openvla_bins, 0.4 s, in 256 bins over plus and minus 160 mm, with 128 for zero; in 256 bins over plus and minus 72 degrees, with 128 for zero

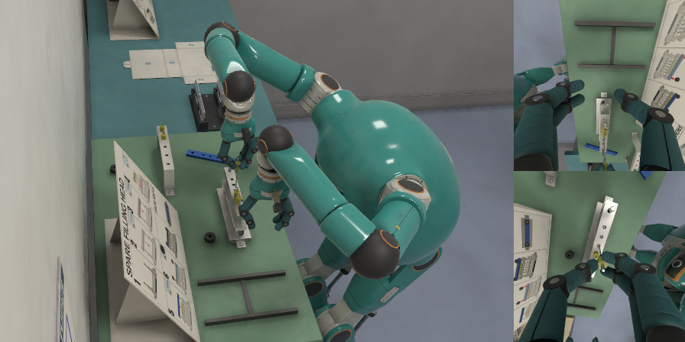R -51 -21 1565, -5 73 68, 84 -33 42, 2, tips 0 -9 145, 12 11 147, -12 8 147. L 18 118 1413, -8 75 65, -98 6 -20, 42, tips 0 30 146, 12 -29 147, -12 -29 147. Base. Camera 1202, 8 -75 -65

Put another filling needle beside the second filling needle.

125 154 150 128 128 128 0 128 128 128 128 128 128 128 128 128 128 128 128 128 128 128 85 128 128 128 128 128 128 128 128 128 128 128 128
